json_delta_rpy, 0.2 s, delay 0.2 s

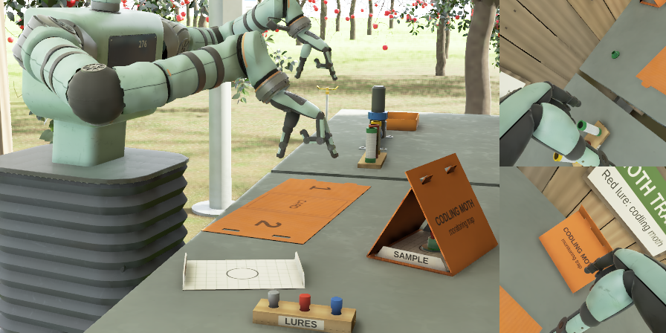R 553 -150 157, 8 1 -100, 99 8 8, 60, tips 13 -11 103, 13 87 104, 5 37 63. L 371 420 239, 0 0 -100, -100 0 0, 60, tips 13 10 103, 13 -87 104, 5 -37 63. Base. Camera 989 -1391 409, -39 90 -21, 91 40 0

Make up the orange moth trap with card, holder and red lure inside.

{"right": {"position": {"x": -1.1, "y": -2.3, "z": -1.9}, "rotation": {"roll": 0.0, "pitch": 0.5, "yaw": -0.3}, "grip": 0.75}, "left": {"grip": 0.75}}
